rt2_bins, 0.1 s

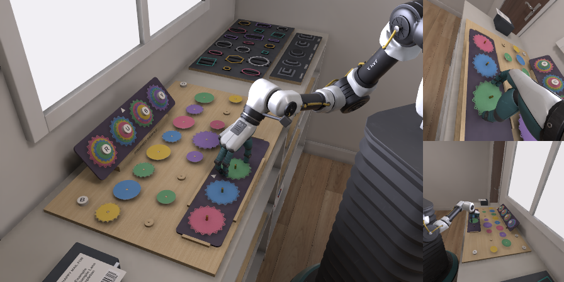R 403 -301 33, 1 1 -100, 96 27 1, 72, tips 14 3 124, 24 89 126, 7 91 125, -10 42 56, -22 42 51. Base. Camera 793 435 756, -31 -73 -61, -93 38 2

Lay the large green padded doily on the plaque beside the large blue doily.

0 128 128 128 128 128 128 69 127 120 128 128 133 128 128 133 128 128 127 130 128 127 131 128 128 128
